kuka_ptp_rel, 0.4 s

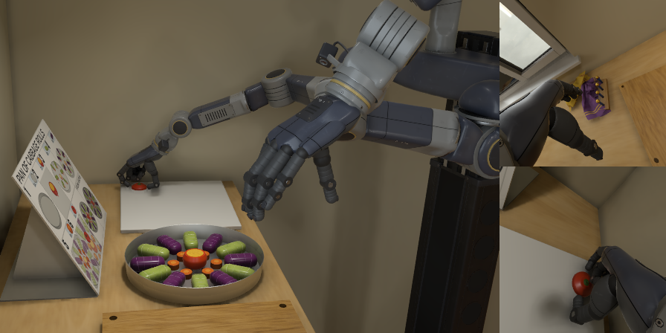R joints 76 81 -112 50 93 -28 6, 504 -655 11, 3 -2 -100, 87 -49 4, 32, tips 15 14 108, 16 80 110, 6 43 75, -10 40 66, -22 39 60. L joints -7 105 62 66 -60 -101 -51, 580 379 387, 0 0 -100, -100 0 0, 96, tips 15 12 123, 21 -106 124, 4 -106 125, -13 -107 122, -28 -104 102. Torso joints 550. Base. Camera 945 1009 675, -41 -85 -32, -91 42 5

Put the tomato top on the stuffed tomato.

R: GRIP(21.9)
R: SET_thumb({thumb_x 0.5, thumb_y 5.9, thumb_z -1.3})
R: SET_index({index_x 0.3, index_y -6.7, index_z -1.2})
L: PTP_REL {A1 0.03, A2 -0.01, A3 0.02, A4 -0.05, A5 0.01, A6 0.03, A7 0.02}
